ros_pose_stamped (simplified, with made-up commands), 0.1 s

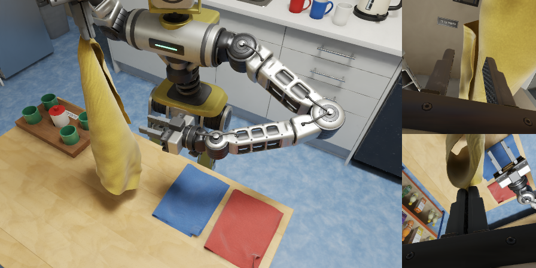R 388 -21 1377, 2 4 -100, -91 42 0, 2. L 323 44 1081, 0 -100 -4, 100 0 0, 37. Base. Camera 832 422 1691, -64 -27 -72, -40 92 1
right_pose: {position: {x: 0.3881, y: -0.0206, z: 1.3769}, orientation: {x: -0.538, y: 0.842, z: 0.015, w: 0.019}}
right_gripper: {position: 0.0016}
left_pose: {position: {x: 0.3232, y: 0.0439, z: 1.0812}, orientation: {x: 0.511, y: 0.508, z: -0.489, w: 0.491}}
left_gripper: {position: 0.0366}
base: {forward: 0.0000, left: 0.0000, turn_left: 0.000}

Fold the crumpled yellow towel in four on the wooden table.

right_pose: {position: {x: 0.3880, y: -0.0206, z: 1.3770}, orientation: {x: -0.538, y: 0.843, z: 0.014, w: 0.019}}
right_gripper: {position: 0.0000}
left_pose: {position: {x: 0.3231, y: 0.0442, z: 1.0814}, orientation: {x: 0.511, y: 0.508, z: -0.489, w: 0.491}}
base: {forward: -0.0002, left: 0.0000, turn_left: 0.000}
